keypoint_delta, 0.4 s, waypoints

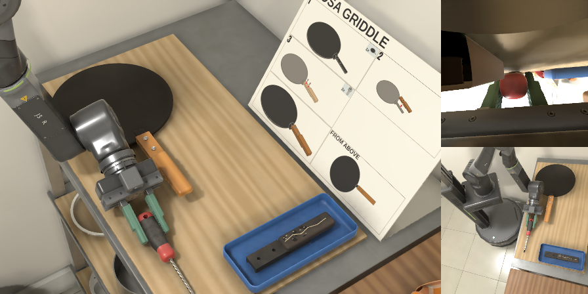R -120 969 696, 47 44 -77, 85 0 52, 31. Camera 996, 0 73 68, 100 0 0

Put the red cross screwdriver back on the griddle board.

R499503500485500490519499511
